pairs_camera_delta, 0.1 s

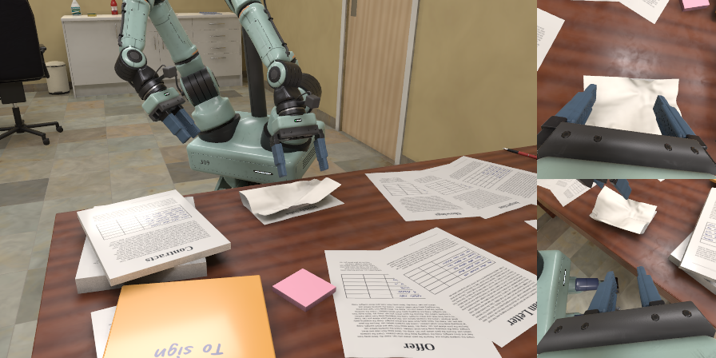R -197 -112 1133, 64 77 3, -39 36 -85, 35. L 80 -24 1051, 19 98 -11, -93 15 -33, 94. Camera 472, 0 -92 -39

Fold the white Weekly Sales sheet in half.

R: position x=+0 y=+0 z=+0 | L: position x=+2 y=+17 z=+11 rotation rx=-0.7 ry=-10.6 rz=-4.5
